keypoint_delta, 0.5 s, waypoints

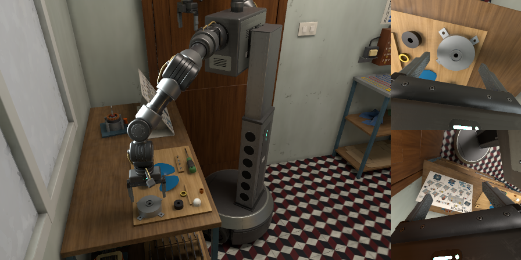R -45 308 1590, 1 100 0, 70 -1 -71, 110. L -191 765 786, 0 100 0, -98 0 -18, 108. Base. Camera 842, -1 52 86, 100 2 0

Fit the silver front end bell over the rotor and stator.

R500500500 L501506497501499499500499500 B500500500
